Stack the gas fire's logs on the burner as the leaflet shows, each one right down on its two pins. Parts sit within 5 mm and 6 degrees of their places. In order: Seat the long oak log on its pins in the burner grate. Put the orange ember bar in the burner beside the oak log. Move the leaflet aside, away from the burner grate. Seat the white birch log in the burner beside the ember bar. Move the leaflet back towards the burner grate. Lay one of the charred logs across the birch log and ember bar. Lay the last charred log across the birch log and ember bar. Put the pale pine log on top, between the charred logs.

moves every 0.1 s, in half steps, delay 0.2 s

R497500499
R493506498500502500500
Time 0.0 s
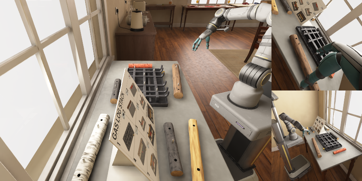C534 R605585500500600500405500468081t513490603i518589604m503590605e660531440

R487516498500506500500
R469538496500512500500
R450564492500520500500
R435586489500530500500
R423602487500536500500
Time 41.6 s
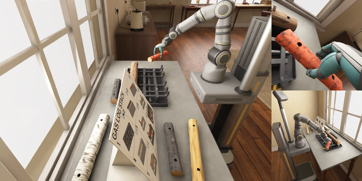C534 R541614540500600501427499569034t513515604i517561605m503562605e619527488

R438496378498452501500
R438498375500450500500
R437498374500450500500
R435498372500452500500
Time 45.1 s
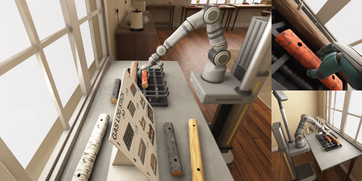C534 R514631486500600499400500502034t512515605i517561605m503561605e599533484

E586500
E588500
E567500
hold
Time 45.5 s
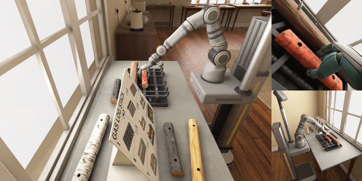C534 R514631486500600499400500502034t512515605i517561605m503561605e599533484

hold
hold
hold
hold
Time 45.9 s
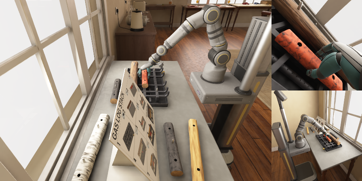C534 R514631486500600499400500502034t512515605i517561605m503561605e599533484

hold
R500500500t501516497i500490498m500495499
Rt500507499i500496499m500498500
R500498500t500499500i500501500m500501500
R501496502
R501486502t500498500i500501500m500501500
R500470500t500499500
R497444495t500498500i500502500m500502500
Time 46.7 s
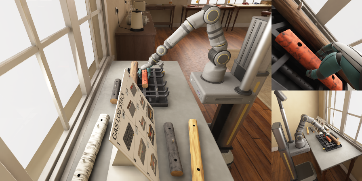C534 R514631486500600499400500502037t512513605i517563605m503563605e599533484

R494418485t500493500i500508500m500508500
R487400466t500492500i500510500m500510500
R483390451
R478384440501500498500
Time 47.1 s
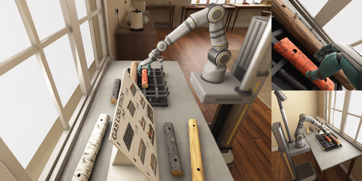C534 R513620484499600499400499502050t512508605i517570606m503570605e605530481

R475382436
R475382436
R477382436
R477382438
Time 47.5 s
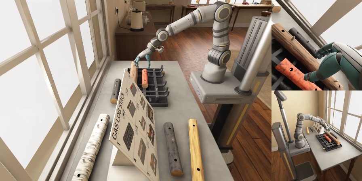C534 R510603474500600500400500502057t512505605i517573605m503573605e609529479

R477382438
R478388442
R482398447
R485422458
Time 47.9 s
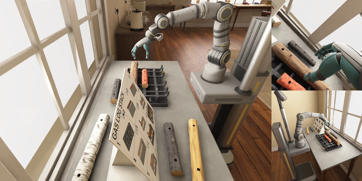C534 R506584464501600500400501502057t512504605i517573605m503574605e610529477

R489446472
R494470485
hold
hold
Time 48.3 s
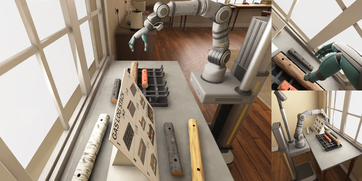C534 R504570457501600500400501502057t512504605i517573605m503574605e607531474

hold
hold
hold
R499500502
R497500505
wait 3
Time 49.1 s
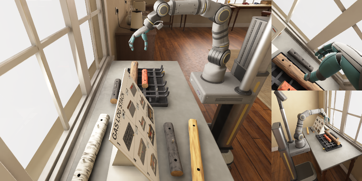C534 R504570457500600500400500502057t512504605i517573605m503574605e606531474

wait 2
Re503494495
Re503484495
R500502500e503474495
Re504466499
